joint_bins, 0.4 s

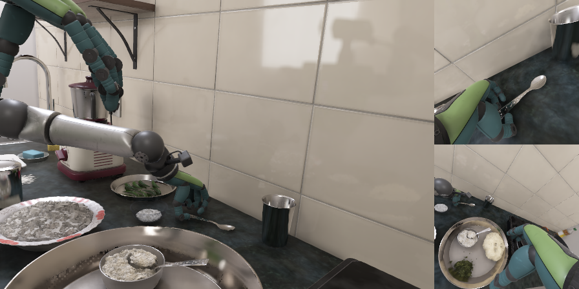R joints 101 51 -68 115 76 -97 59, 506 -199 328, 0 0 -100, 100 0 0, 96, tips 15 -12 123, 21 106 124, 4 106 125, -13 107 122, -28 104 102. L joints 70 12 -72 46 37 -60 72, 784 118 -2, 9 -18 -98, -89 -45 0, 16, tips 17 -25 106, 17 -69 107, 7 -43 74, -10 -40 66, -21 -39 59. Camera 539 -602 374, 37 90 -23, 93 -36 7

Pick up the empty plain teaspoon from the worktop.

128 128 128 128 128 128 128 255 128 128 128 128 128 128 128 128 128 128 128 128 128 128 128 127 128 128 128 127 128 128 43 128 128 128 128 128 128 128 128 128 128 128 128 128 128 128
